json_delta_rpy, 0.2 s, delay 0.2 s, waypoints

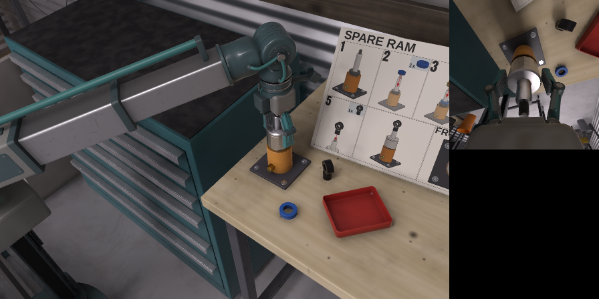R 529 662 998, 0 0 -100, 94 -34 0, 66. Base. Camera 960 117 1646, -54 47 -70, 74 66 -13

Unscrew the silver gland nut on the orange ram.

{"arm": {"position": {"x": -0.1, "y": 0.1, "z": -0.6}, "rotation": {"roll": 0.0, "pitch": 0.0, "yaw": -3.7}, "grip": 0.27}, "base": {"forward": -0.3, "left": -0.1, "turn_left": 0.0}}
